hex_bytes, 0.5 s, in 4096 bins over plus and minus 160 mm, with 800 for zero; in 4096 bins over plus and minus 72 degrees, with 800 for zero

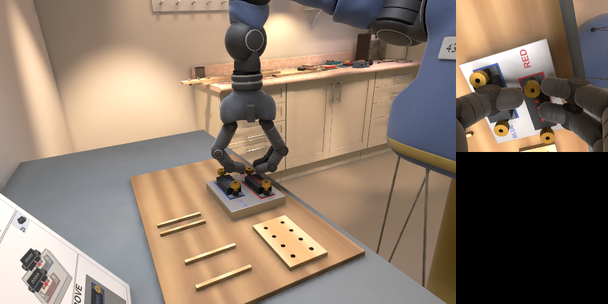R 31 262 562, -1 100 0, 100 1 7, 17, tips 0 -20 159, 15 19 160, -15 19 160. Camera 319, -2 36 93, 100 6 0

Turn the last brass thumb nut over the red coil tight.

82783A80080580A24CE49800800800800800800800800800
